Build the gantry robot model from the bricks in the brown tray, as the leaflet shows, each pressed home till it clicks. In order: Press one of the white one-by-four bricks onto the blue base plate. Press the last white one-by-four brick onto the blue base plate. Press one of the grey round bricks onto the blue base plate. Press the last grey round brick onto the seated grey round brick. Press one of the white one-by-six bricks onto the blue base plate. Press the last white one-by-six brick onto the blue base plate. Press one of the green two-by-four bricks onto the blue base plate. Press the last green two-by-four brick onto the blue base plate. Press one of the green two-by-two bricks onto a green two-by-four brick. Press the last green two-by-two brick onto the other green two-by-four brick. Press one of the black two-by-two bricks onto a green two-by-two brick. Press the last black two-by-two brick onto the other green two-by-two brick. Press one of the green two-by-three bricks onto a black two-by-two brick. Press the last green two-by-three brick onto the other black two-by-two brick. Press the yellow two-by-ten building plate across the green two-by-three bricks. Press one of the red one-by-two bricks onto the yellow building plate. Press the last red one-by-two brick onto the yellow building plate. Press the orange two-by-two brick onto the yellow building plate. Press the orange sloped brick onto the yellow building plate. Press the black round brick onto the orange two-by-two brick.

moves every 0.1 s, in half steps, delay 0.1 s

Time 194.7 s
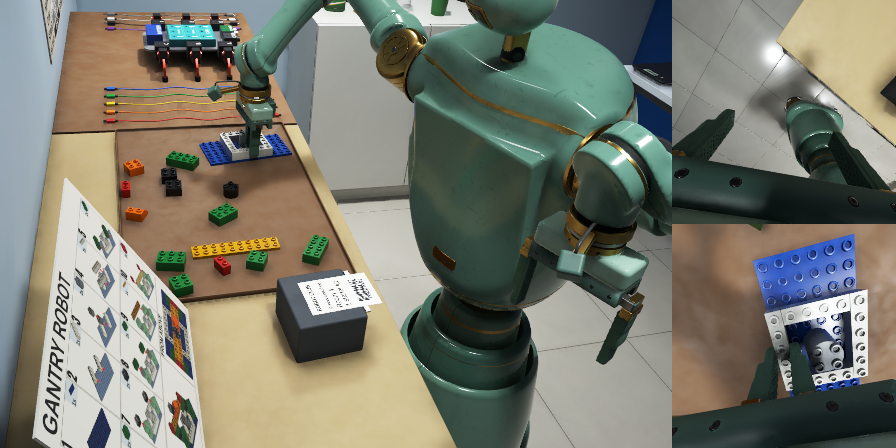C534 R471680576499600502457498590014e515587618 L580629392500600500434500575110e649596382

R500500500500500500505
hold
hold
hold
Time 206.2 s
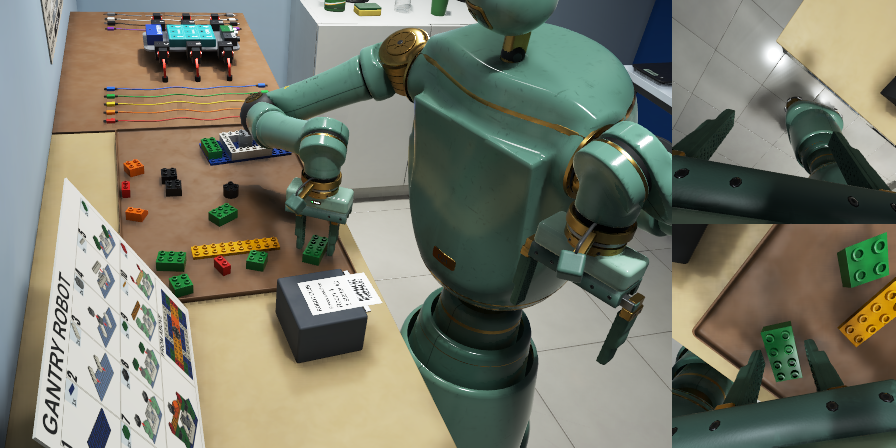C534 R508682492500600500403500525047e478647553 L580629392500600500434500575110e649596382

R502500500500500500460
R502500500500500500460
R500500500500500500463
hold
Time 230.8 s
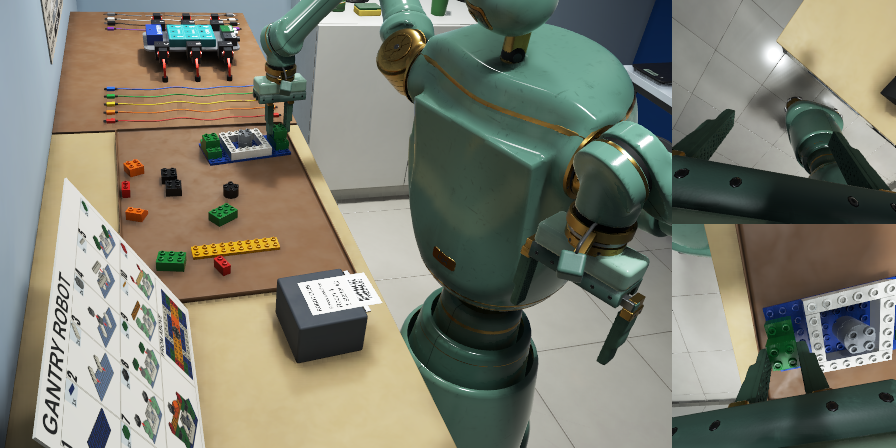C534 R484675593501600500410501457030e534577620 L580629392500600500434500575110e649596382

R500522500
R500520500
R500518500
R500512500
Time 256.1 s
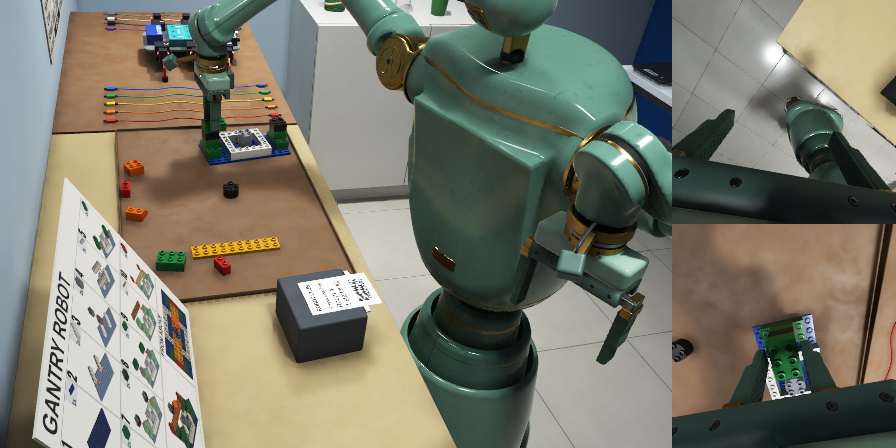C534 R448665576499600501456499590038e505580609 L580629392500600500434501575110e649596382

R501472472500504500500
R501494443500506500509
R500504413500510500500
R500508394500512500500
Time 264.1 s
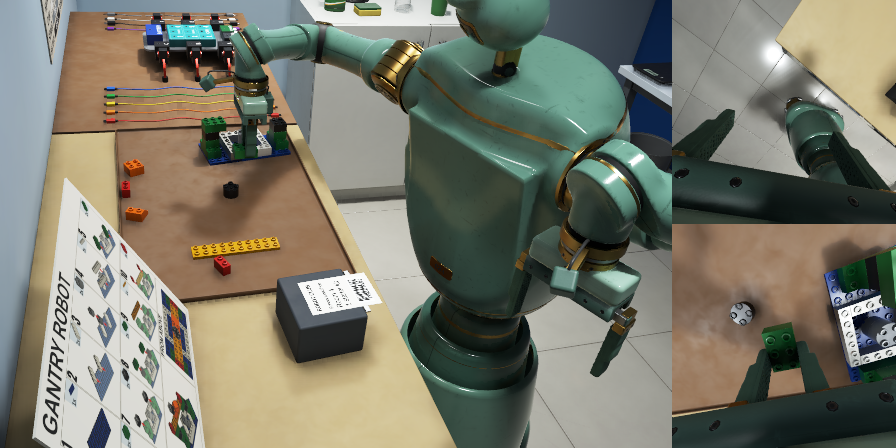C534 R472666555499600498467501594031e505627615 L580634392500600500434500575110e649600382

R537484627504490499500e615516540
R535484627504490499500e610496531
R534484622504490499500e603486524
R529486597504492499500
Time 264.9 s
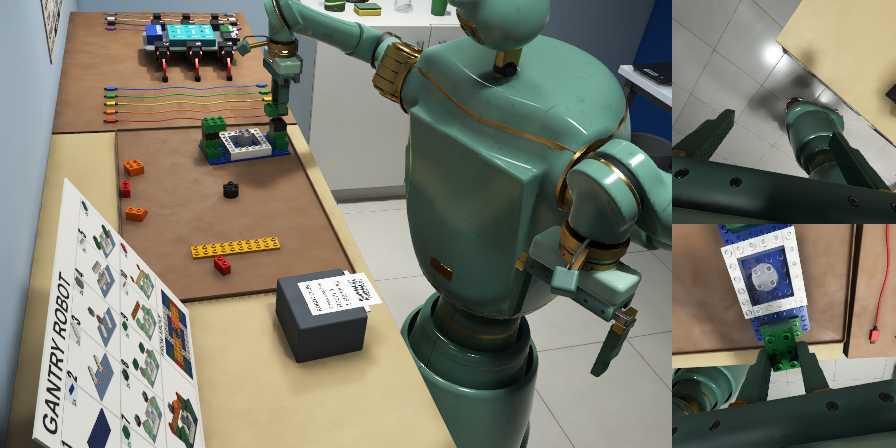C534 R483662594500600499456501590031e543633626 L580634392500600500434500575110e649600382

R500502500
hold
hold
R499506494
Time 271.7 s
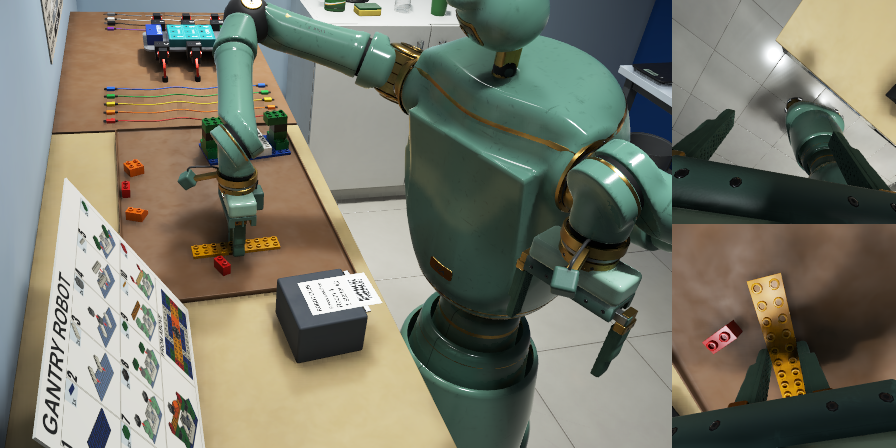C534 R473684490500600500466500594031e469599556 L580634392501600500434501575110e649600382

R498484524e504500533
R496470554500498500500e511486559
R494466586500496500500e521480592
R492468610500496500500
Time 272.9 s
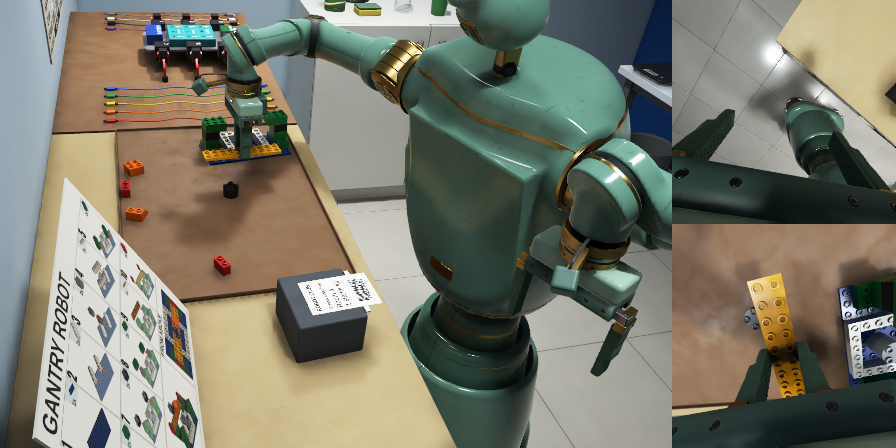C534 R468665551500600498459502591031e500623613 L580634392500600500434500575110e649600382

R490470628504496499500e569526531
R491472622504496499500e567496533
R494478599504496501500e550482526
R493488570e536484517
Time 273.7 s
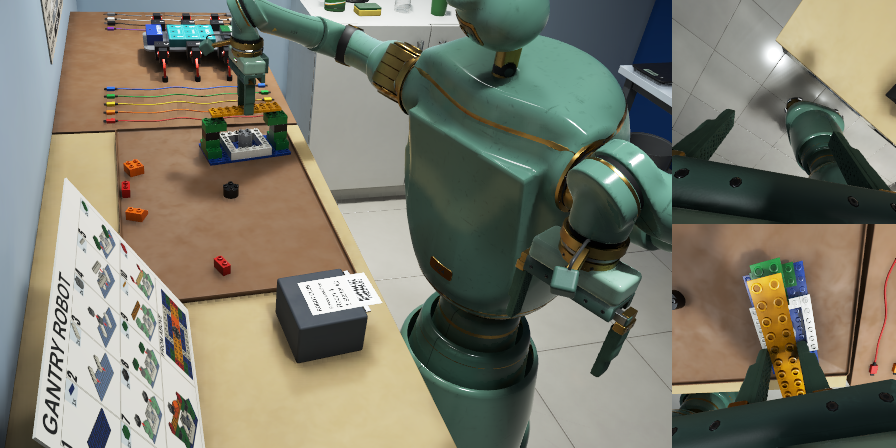C534 R465659583500600500455500589031e521630623 L580634392501600500434501575110e649600382

hold
hold
R500506502
R501510504
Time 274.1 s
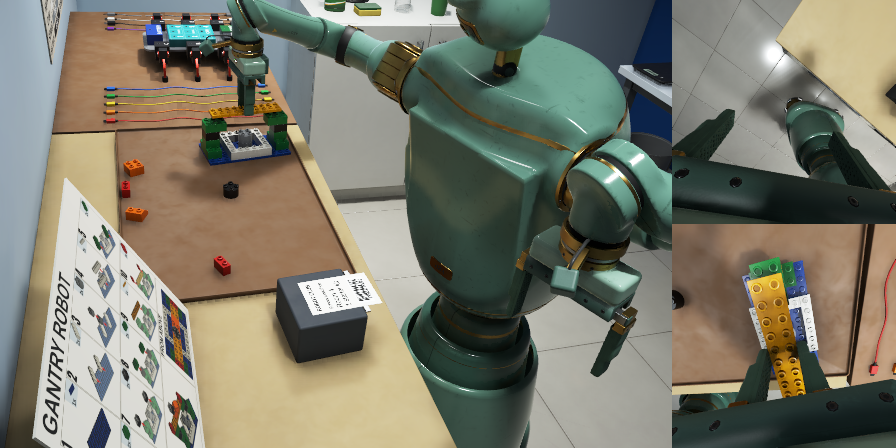C534 R465659583500600500455500589031e521630623 L580634392501600500434501575110e649600382

R501510504
R500508502
R500506500
R500506500
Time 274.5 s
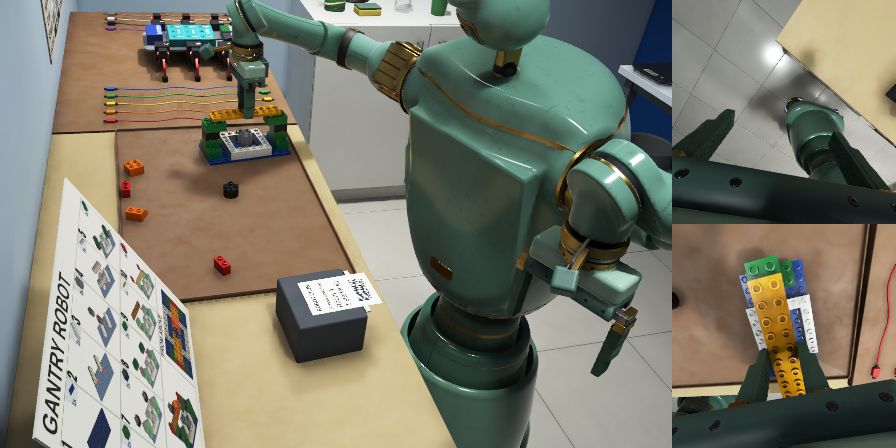C534 R465662584500600500455500589031e522632622 L580634392501600500434501575110e649600382

R502508500
R502512500
R502520500
R502526500
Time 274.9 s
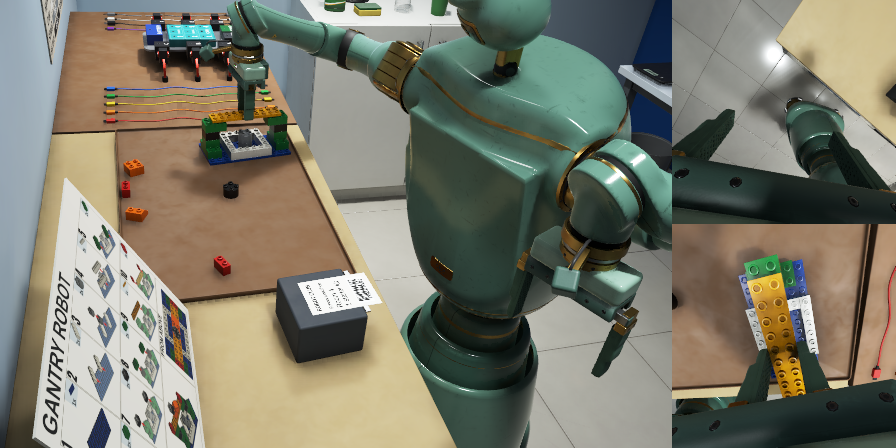C534 R465662584499600500455500589031e522633622 L580634391500600500434500575110e649600382

hold
hold
R502512500
R502508500
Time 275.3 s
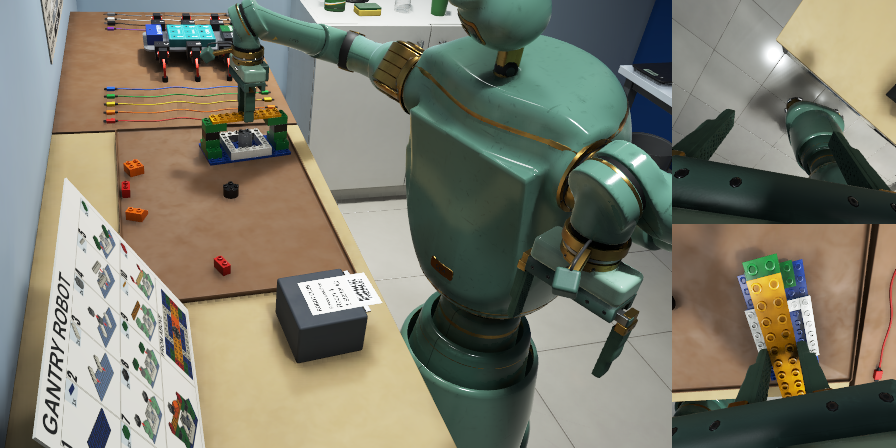C534 R465663584499600500455499589031e522634622 L580634391500600500434500575110e649600382

hold
hold
R500500500500500500500
hold
hold
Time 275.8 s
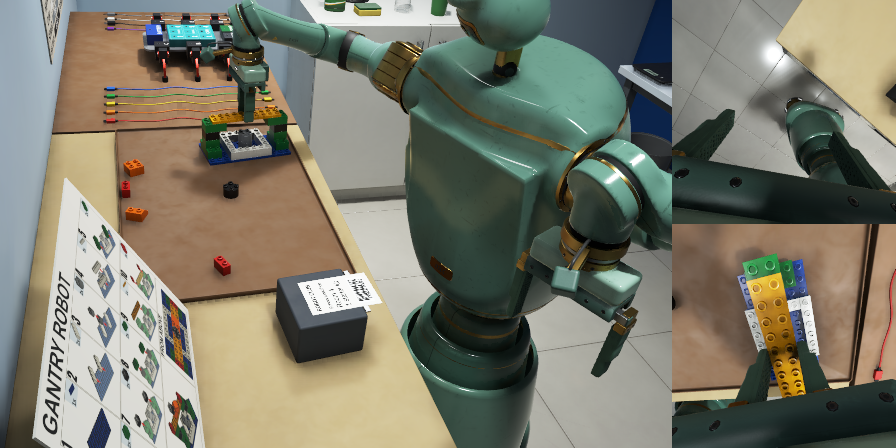C534 R465663584499600500455499589031e522633622 L580634392501600500434501575110e649600382

hold
R500500500500500500515
R500500500500500500508
R500498500
R502480500500498498500
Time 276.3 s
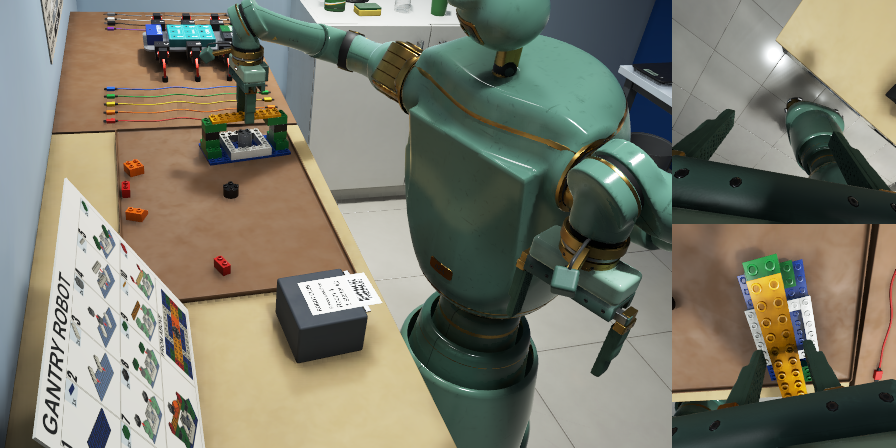C534 R465663583499600500455499589039e522633622 L580634392500600500434501575110e649600382

R502460500
R488464488500502498500
R469480470500504500509
R447496447500506500500
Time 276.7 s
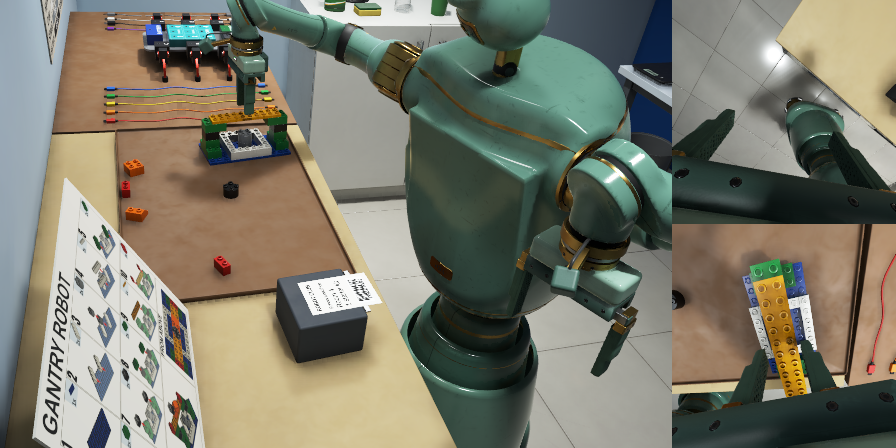C534 R464657582500600500455500589039e519628622 L580634392500600500434501575110e649600382

R430504430498508500500
R421508420498508500500
R416510415500508502500
R416518415499510504500
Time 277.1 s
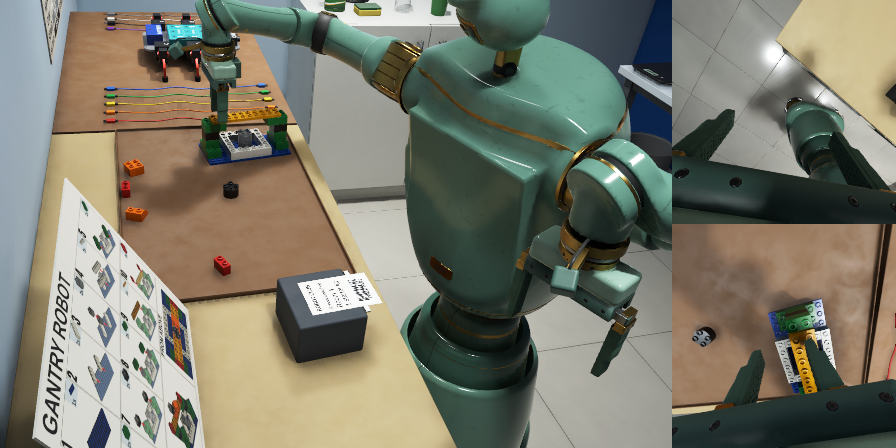C534 R451658568501600500460501592048e503621615 L580634392501600500434501575110e649600382

R416528415500510502500
R416532415500508502500
R414534415499508504500
R418534417497510504500e437460401
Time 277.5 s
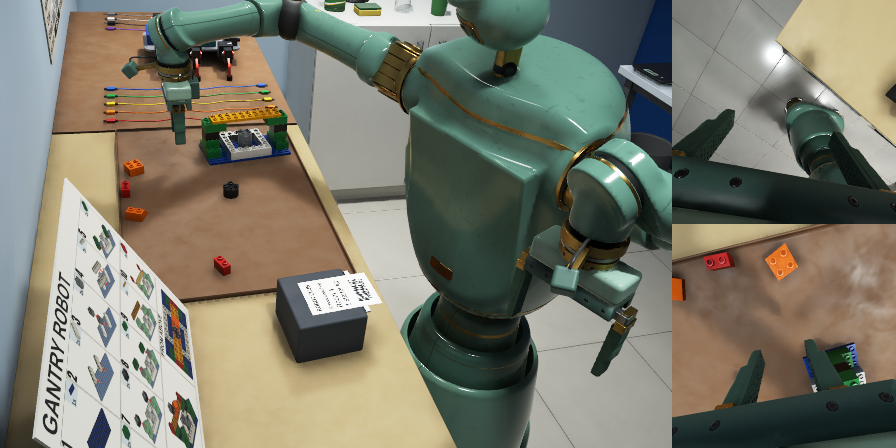C534 R430664548502600501467500594048e481607594 L580634392500600500434501575110e649600382

R419534420497510504500e442466387
R431530432499508504500
R450532452
R472522474499502504500
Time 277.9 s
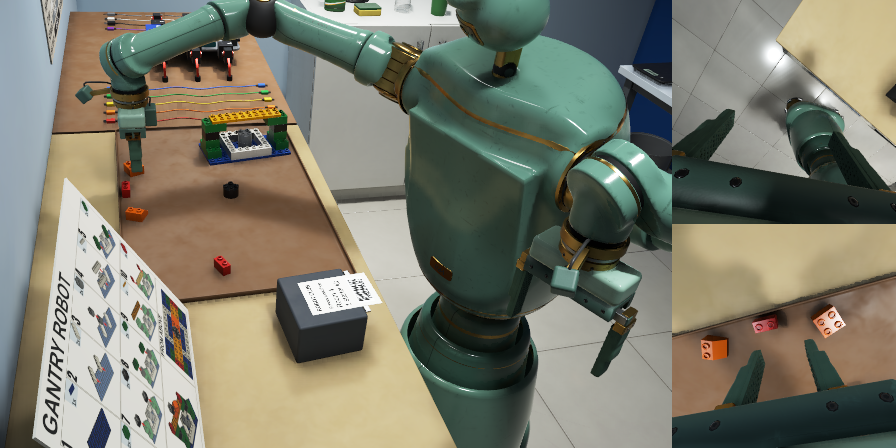C534 R416671533502600501473500596048e473603576 L580634391501600500434501575110e649600382

R489508492
hold
hold
R503514494500496500500
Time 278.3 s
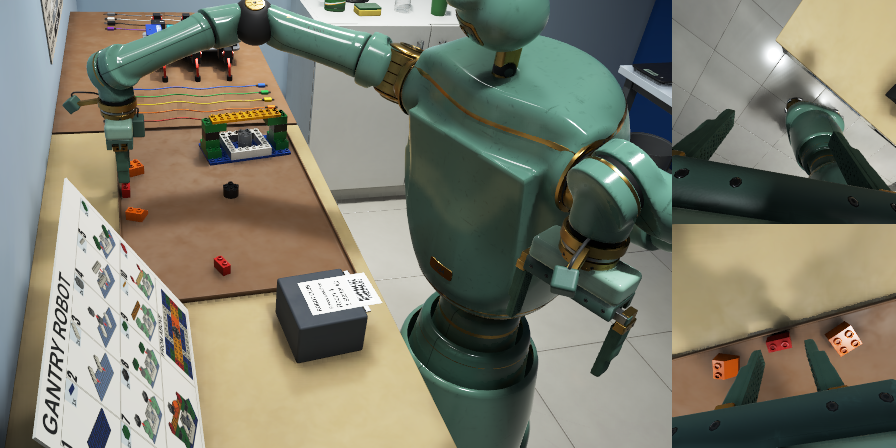C534 R412674529500600500474500597048e471604570 L580634392500600500434501575110e649600382

R506530489500494500500e500502492
R503530493e500502492
R500522498e501504496
R502516502
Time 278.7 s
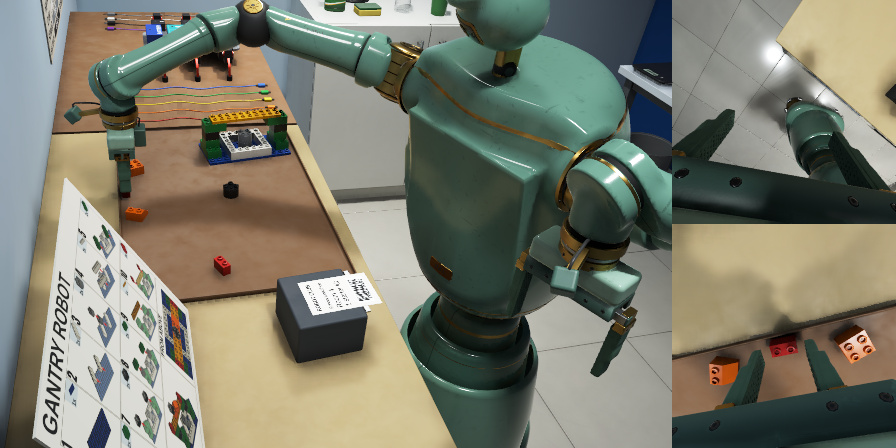C534 R413679528500600500471500596048e470605569 L580634391501600500434500575110e649600382

R502508500
R500502500
hold
hold
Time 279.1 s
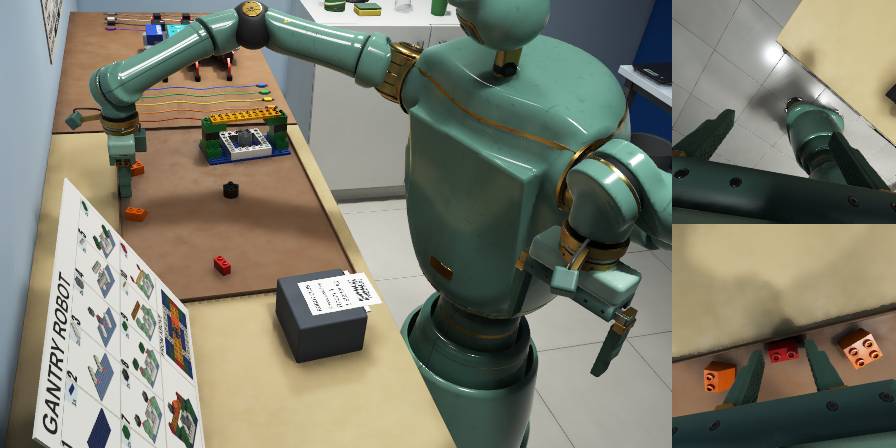C534 R413681528500600500471500596048e470605568 L580634392501600500434501575110e649600382

R502498500500500500460
R502498500500500500460
R500500502500500500460
R500500502500500500490
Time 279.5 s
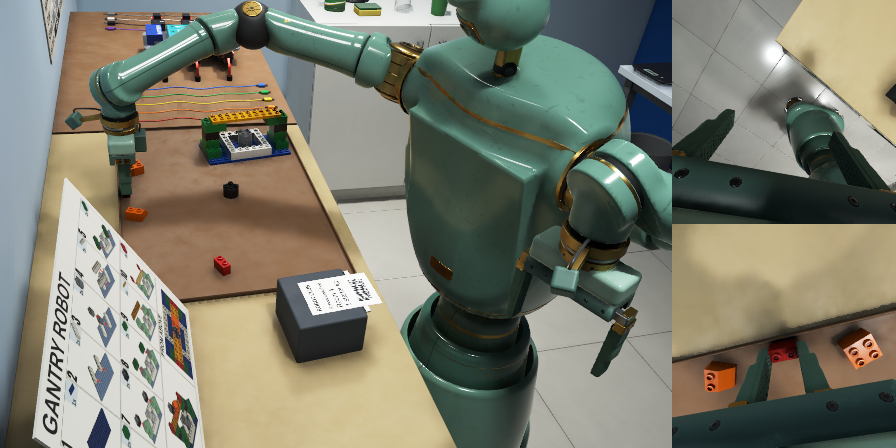C534 R413681528500600500471500596031e470605568 L580634392501600500434501575110e649600382

R502500500500500500490
R502500500500500500490
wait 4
R514478521500496500500
R532454547500494500500
R553442575498492500500
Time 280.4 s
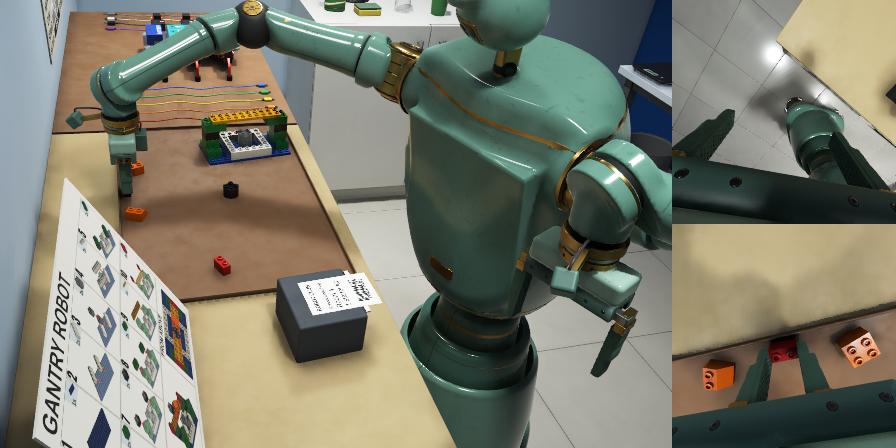C534 R414680529500600501470499595030e471604571 L580634391501600500434501575110e649600382

R570444594498490500500
R576448604500490498500
R577448608501488496500
R578448606501488496500
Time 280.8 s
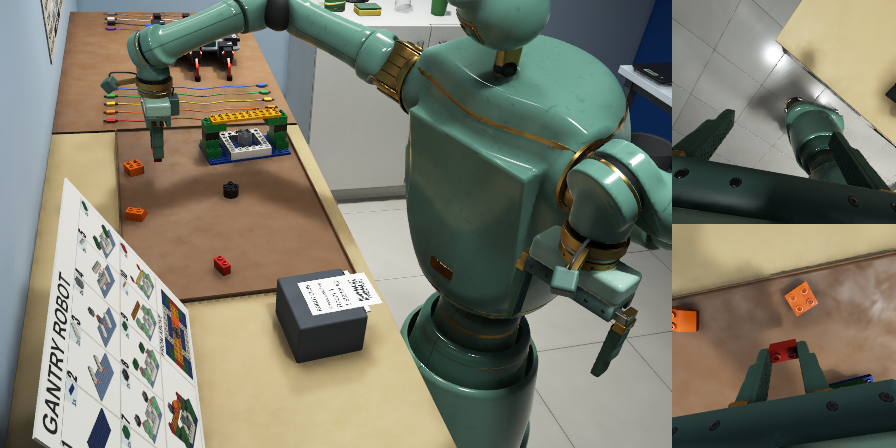C534 R427668548499600499464500593030e483604596 L580634392501600500434500575110e649600382

R575450600503488496500
R560460582503490496500
R542472561503494496500e536546525
R523490531
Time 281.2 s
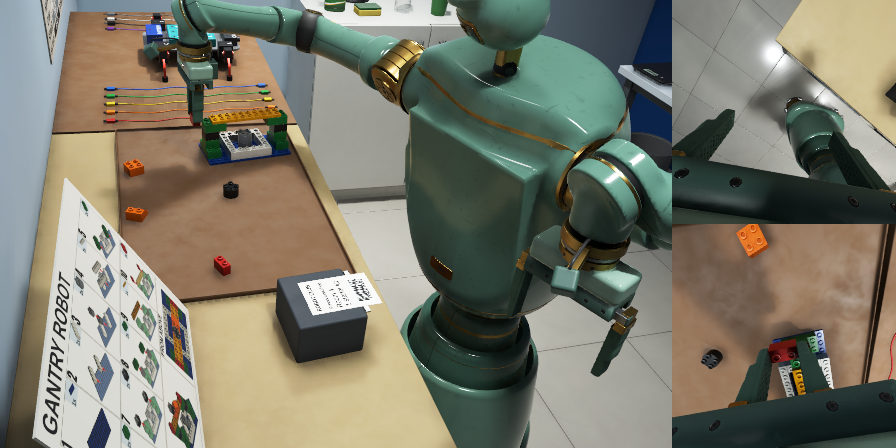C534 R442657569499600499456501590030e498622612 L580634392500600500434500575110e649600382

R508506510502498498500
R502508502
hold
hold
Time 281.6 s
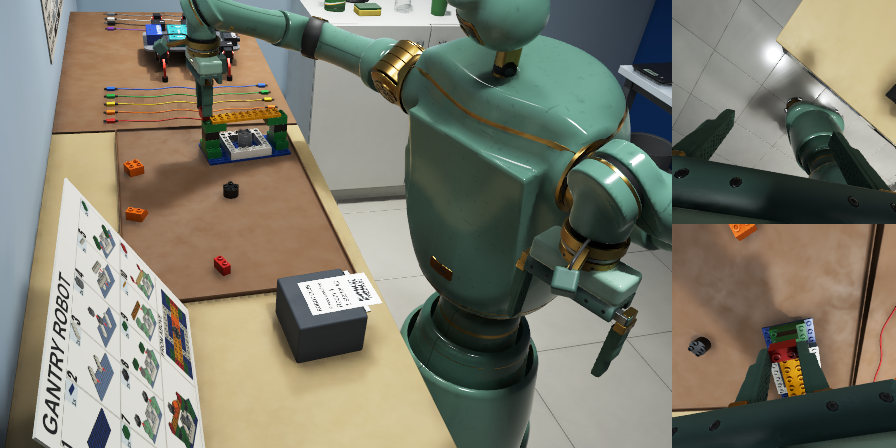C534 R444657573500600500454500589030e501624613 L580634391501600500434501575110e649600382

hold
R501502504502502500500
R502508509
R503508507502502500500
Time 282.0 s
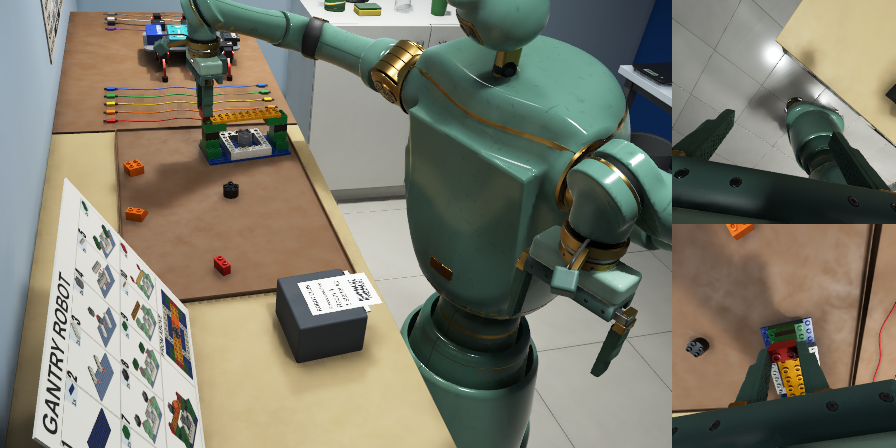C534 R445657574500600501455499589030e501625614 L580634392501600500434501575110e649600382

R504508503
R504504501
R506502503
R504502503
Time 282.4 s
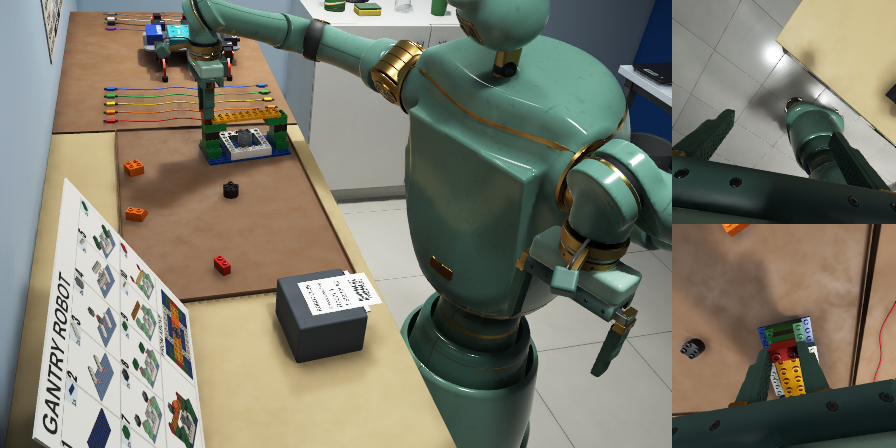C534 R445659574500600502456499590030e502626614 L580634392501600500434501575110e649600382

R502504500
R500508500
R500510500
R500516500
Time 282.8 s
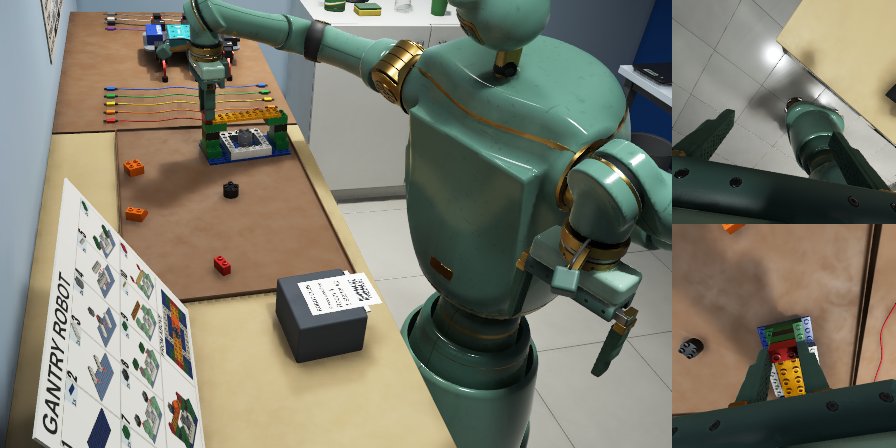C534 R446660575500600502456498590030e502626614 L580634392500600500434500575110e649600382

R500518500
R500520500
hold
R500514500
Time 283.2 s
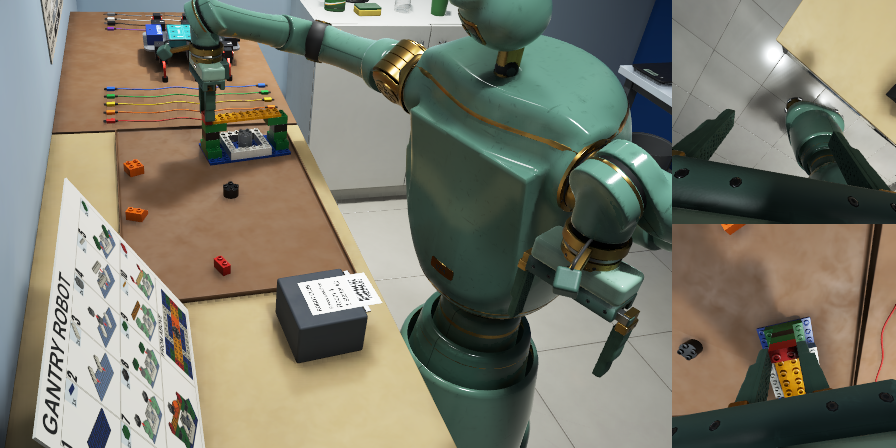C534 R446660574499600502456498590031e502627614 L581634392500600500434500575110e649600382

R500510500
hold
R502510500
hold
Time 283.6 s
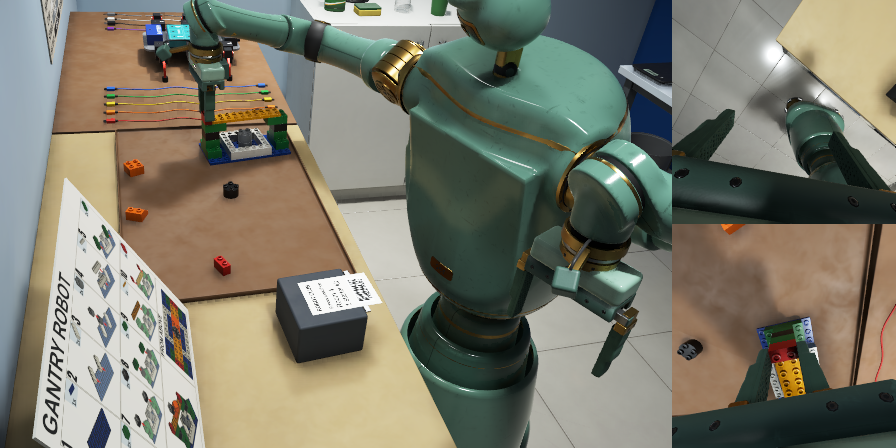C534 R445660574499600502456498590030e502626614 L580634392500600500434500575110e649600382

hold
R498500500500500500500
hold
hold
hold
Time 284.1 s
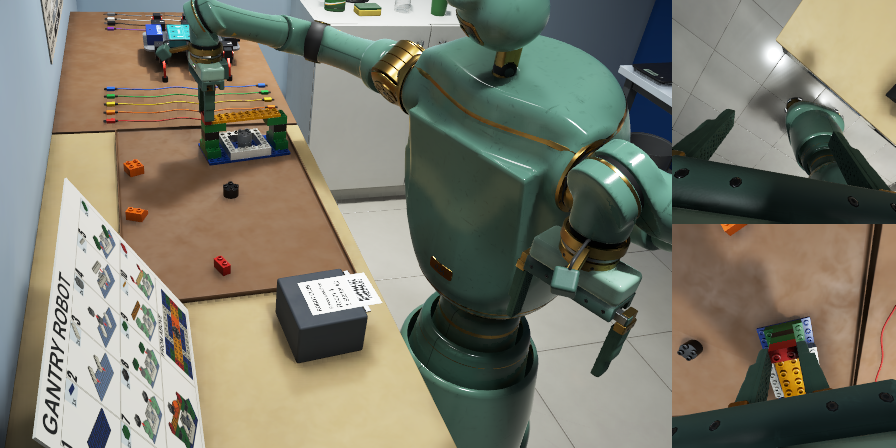C534 R445660574499600502456498590030e502627614 L580634392501600500434501575110e649600382

R502500502500500500514
R502500500500500500508
hold
R500500500
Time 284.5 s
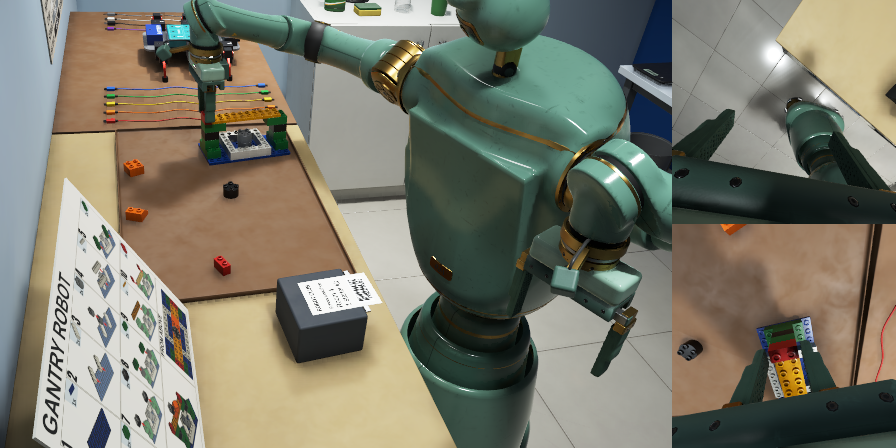C534 R445660574499600502456498590039e502627614 L580634392500600500434501575110e649600382

R500498502
R502480500498500498500
R502458498
R506462481500498500500
R512484457500496500509
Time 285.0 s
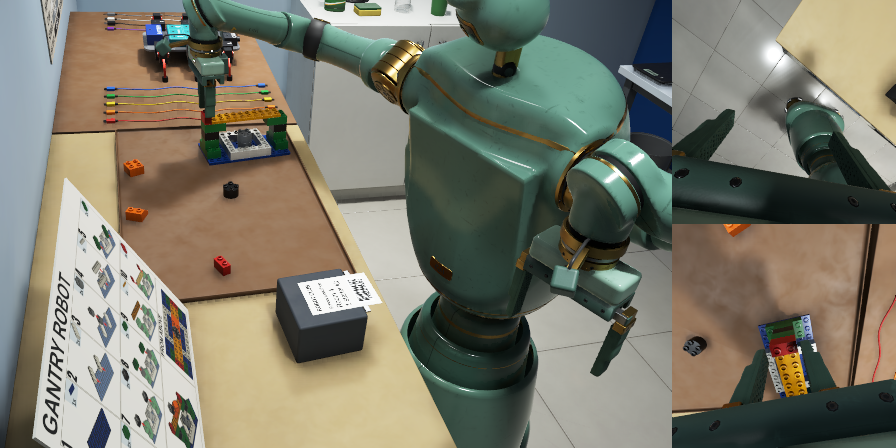C534 R445656574500600501456499590038e502625614 L580634392501600500434501575110e649600382

R518500428500496500500
R523508400500494500500
R525514387500492500500
R526520383498492500500
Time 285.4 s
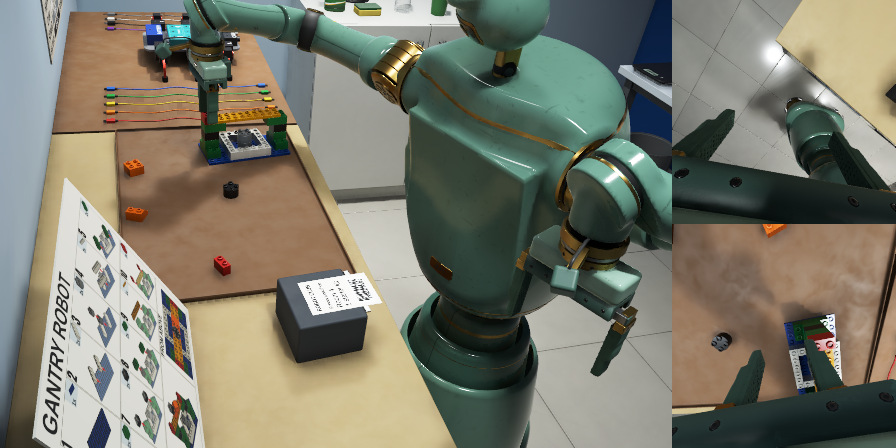C534 R449655560500600502453498588047e497618611 L580634392501600500434501575110e649600382

R526524381496492499500
R528524381496492499500e449442437
R528524381498492500500
R528524381498492502500
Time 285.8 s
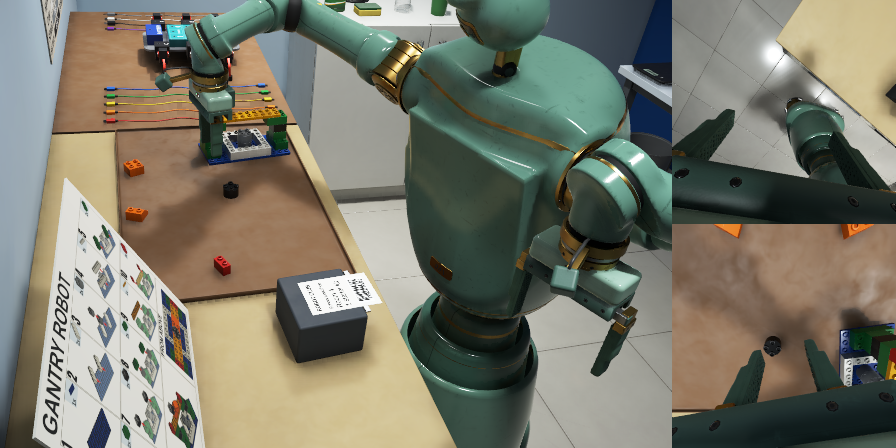C534 R456661531500600502447498585047e483601595 L580634392501600500434501575110e649600382

R526524381496492501500
R526522383496492499500e458472399
R526522381496492499500e461486391
R528524381496492499500e470490389
